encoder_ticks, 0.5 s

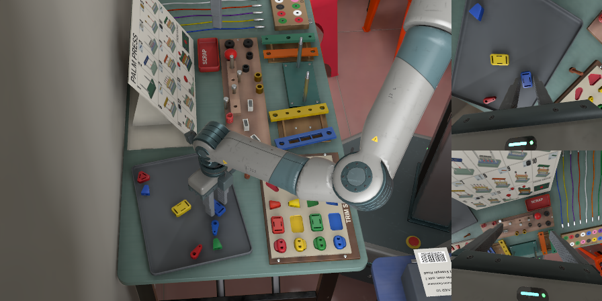R joints 90 4 -100 84 -89 80 -101, 596 85 977, 0 0 -100, 0 -100 0, 128. L joints 10 60 -25 93 59 -80 -9, 469 548 746, 0 0 -100, -40 -92 0, 35. Torso joints 785. Camera 170 1288 2029, 21 -57 -80, -95 -32 -2
3072,2093,912,2998,1036,2960,904,128,2166,2729,1764,3102,2722,1140,1950,35,785

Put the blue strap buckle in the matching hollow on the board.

3072,2093,912,2998,1036,2960,904,128,2167,2724,1761,3095,2720,1144,1945,23,785
